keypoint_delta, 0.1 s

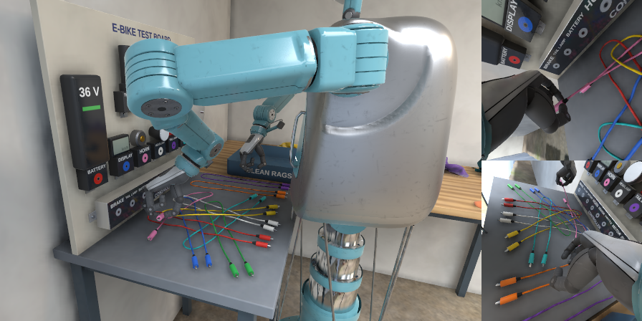R 68 342 956, 27 95 -16, -85 16 -51, 12, tips 17 28 106, 18 66 108, 6 43 74. L -182 355 610, 1 95 -31, 100 0 3, 1, tips 16 -35 106, 19 -57 108, 6 -46 62. Base. Camera 429, 1 30 95, 100 -4 0

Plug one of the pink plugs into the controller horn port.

R500500500504499502496501498t500500500i500500500m500500501 L505490514483501499492501505t502490496i502511493m500500500 B500500500
